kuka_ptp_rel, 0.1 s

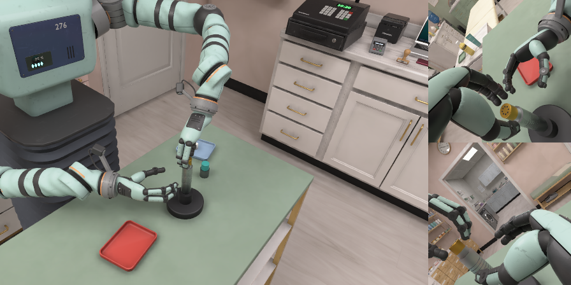R joints 13 9 -22 102 -154 20 -113, 513 -16 123, 34 94 0, 94 -34 0, 50, tips 12 8 104, 18 70 105, 4 70 105. L joints 87 46 -78 85 119 -56 -3, 532 35 166, 0 0 -100, -34 94 0, 32, tips 12 -17 104, 20 -61 105, 6 -62 105. Torso joints 312. Base. Camera 887 -429 664, -42 68 -61, 80 59 10

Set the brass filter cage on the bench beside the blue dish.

L: PTP_REL {A1 -0.09, A2 -0.06, A3 0.00, A4 -0.08, A5 -0.05, A6 0.05, A7 -0.08}
L: GRIP(24.1)
L: SET_thumb({thumb_x 0.0, thumb_y -1.1, thumb_z 0.0})
L: SET_index({index_x 0.0, index_y 1.5, index_z 0.0})
L: SET_middle({middle_x 0.0, middle_y 1.5, middle_z 0.0})
